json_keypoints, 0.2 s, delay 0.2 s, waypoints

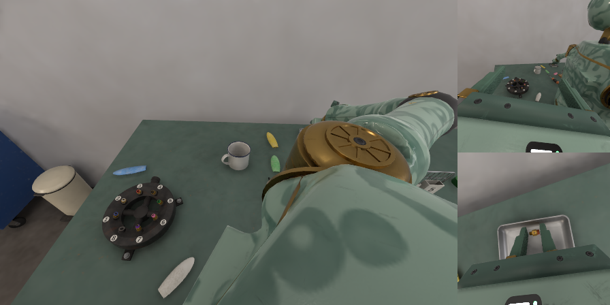R 67 -851 20, 22 -54 -81, -93 -36 -1, 25. L 314 242 408, 10 -99 -7, -99 -10 -12, 110. Base. Head -61 44. Camera 105 -71 530, 35 -63 -69, -87 -48 0
{"right": {"points": [40.5, -786.1, 116.8, 88.2, -843.0, 19.9, 46.1, -859.4, 19.3]}, "left": {"points": [301.2, 360.6, 415.9, 249.4, 235.3, 400.2, 377.9, 247.8, 415.3]}, "base": [0.0, 0.0, 0.000], "head": [-1.065, 0.768]}

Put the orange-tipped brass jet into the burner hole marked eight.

{"right": {"points": [40.5, -786.9, 115.0, 83.1, -845.2, 17.6, 51.2, -857.5, 17.0]}, "left": {"points": [301.0, 359.7, 416.2, 249.6, 234.3, 400.4, 378.0, 247.1, 415.6]}, "base": [0.1, 0.1, 0.000], "head": [-1.054, 0.766]}
